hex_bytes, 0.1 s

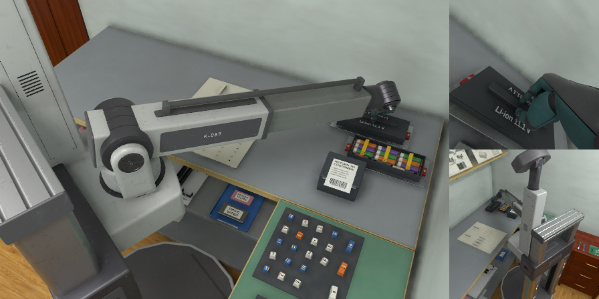R 506 977 1049, 2 100 5, 47 -5 88, 0, tips 16 36 121, 18 63 122, 7 32 76, -8 29 69, -16 30 60. Base. Camera 1030, -2 73 68, 100 2 0

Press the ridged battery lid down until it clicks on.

7FF7FF829800800800FFF8008008008008008008007FB7F08018027F2800800800800800800
